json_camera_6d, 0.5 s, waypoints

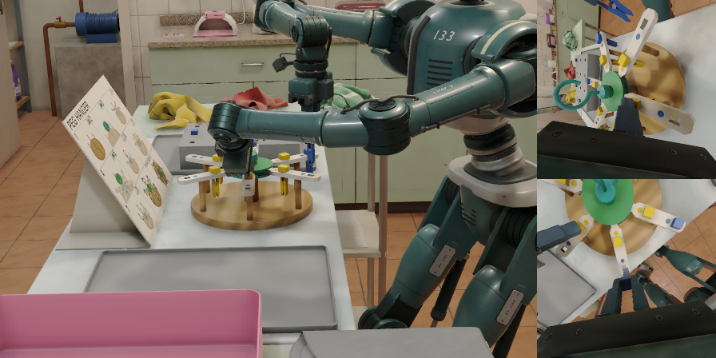R 88 -96 1851, 2 94 33, 49 -30 82, 17. L -41 -28 1855, 18 37 91, -10 93 -36, 0. Base. Camera 697, -3 -95 -32
{"right": {"position": [0.088, -0.096, 1.851], "rotation": [-0.869, -0.149, 0.472, 0.495, -0.295, 0.817], "gripper": 0.017}, "left": {"position": [-0.041, -0.028, 1.855], "rotation": [0.979, 0.028, -0.201, -0.099, 0.929, -0.356], "gripper": 0.000}, "base": [0.000, 0.000, 0.000]}

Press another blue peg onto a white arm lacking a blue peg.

{"right": {"position": [0.088, -0.085, 1.850], "rotation": [-0.873, -0.146, 0.465, 0.487, -0.288, 0.824], "gripper": 0.000}, "left": {"position": [-0.041, -0.028, 1.855], "rotation": [0.979, 0.027, -0.201, -0.099, 0.929, -0.356], "gripper": 0.000}, "base": [0.000, 0.000, 0.000]}
